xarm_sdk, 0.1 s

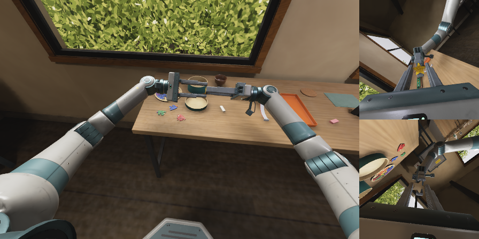R 687 -60 170, 1 100 1, -67 0 74, 41. L 684 -40 174, 0 -100 -1, -74 1 -67, 43. Camera 135 9 572, 67 8 -74, 11 -99 0
right.set_servo_cartesian([687.1, -60.4, 170.1, 89.5, 42.1, 179.2])
right.set_gripper_position(269)
left.set_servo_cartesian([683.7, -40.4, 174.0, -90.7, -47.8, -179.6])
left.set_gripper_position(284)

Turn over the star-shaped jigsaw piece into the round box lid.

right.set_servo_cartesian([687.2, -60.9, 170.0, 89.5, 42.0, 179.7])
right.set_gripper_position(388)
left.set_servo_cartesian([684.3, -40.0, 174.7, -90.6, -47.8, -179.6])
left.set_gripper_position(219)
